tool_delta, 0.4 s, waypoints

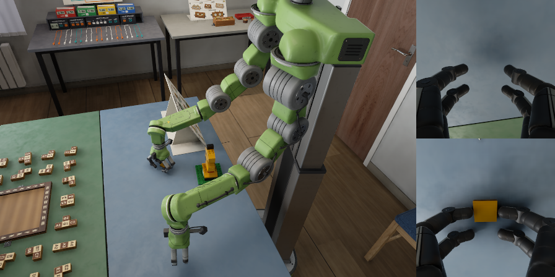R -211 1077 1029, 0 100 0, 84 0 -54, 33, tips 19 -24 131, 18 25 130, -18 25 130, -18 -25 131. L -74 957 516, 0 100 1, 6 1 -100, 54, tips 19 35 146, 18 -35 146, -18 -35 147, -18 35 146. Base. Camera 1074, 2 65 76, 100 -2 0

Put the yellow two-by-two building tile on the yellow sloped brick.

R500500500499500499494t500502500i500498500m500492500r500508500 L500500500501500500499t500500500i500500500m500500500r500499499 B500500500
